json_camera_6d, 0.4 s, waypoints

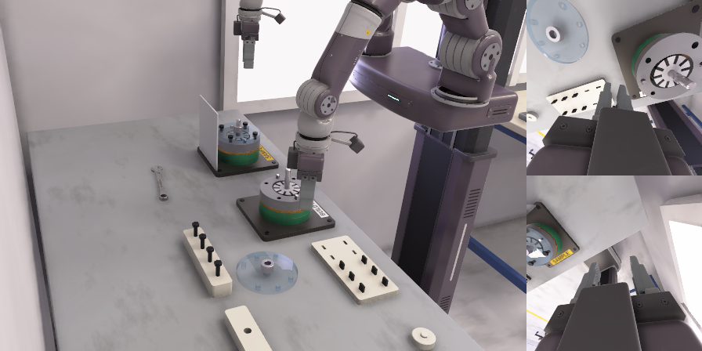R -45 -340 1626, -6 88 47, -8 -48 88, 56. L 89 53 1133, -6 88 47, 11 -46 88, 14. Base. Camera 1527, 6 -88 -47
{"right": {"position": [-0.045, -0.340, 1.626], "rotation": [-0.995, -0.011, -0.096, -0.079, -0.477, 0.875], "gripper": 0.056}, "left": {"position": [0.089, 0.053, 1.133], "rotation": [-0.992, -0.102, 0.070, 0.109, -0.462, 0.880], "gripper": 0.014}, "base": [0.000, 0.000, 0.000]}

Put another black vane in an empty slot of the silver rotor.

{"right": {"position": [-0.045, -0.340, 1.626], "rotation": [-0.994, -0.008, -0.107, -0.090, -0.478, 0.874], "gripper": 0.056}, "left": {"position": [0.137, 0.115, 1.087], "rotation": [-0.610, -0.401, 0.683, 0.790, -0.247, 0.561], "gripper": 0.014}, "base": [0.000, 0.000, 0.000]}
